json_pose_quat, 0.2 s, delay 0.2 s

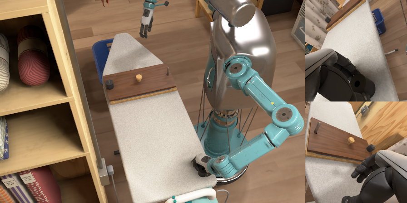R 456 -273 1022, 0 0 -100, 42 91 0, 42, tips 15 19 124, 21 75 126, 4 75 125. L 220 524 908, 0 0 -100, -64 77 0, 31, tips 15 -21 124, 21 -69 125, 4 -66 125. Base. Camera 439 1228 2224, 0 -64 -77, -100 1 -1
{"right": {"position": [0.456, -0.273, 1.022], "rotation": [0.001, 0.218, 0.976, -0.001], "gripper": 0.042, "thumb": [0.015, 0.019, 0.124], "index": [0.021, 0.075, 0.126], "middle": [0.004, 0.075, 0.125]}, "left": {"position": [0.220, 0.524, 0.908], "rotation": [0.003, 0.338, -0.941, 0.001], "gripper": 0.031, "thumb": [0.015, -0.021, 0.124], "index": [0.021, -0.069, 0.125], "middle": [0.004, -0.066, 0.125]}, "base": [0.000, 0.000, 0.000]}

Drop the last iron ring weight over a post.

{"right": {"thumb": [0.015, 0.018, 0.124], "index": [0.021, 0.076, 0.126]}, "left": {"position": [0.223, 0.518, 0.945], "gripper": 0.016, "thumb": [0.017, -0.040, 0.120], "index": [0.021, -0.057, 0.122], "middle": [0.004, -0.062, 0.124]}}
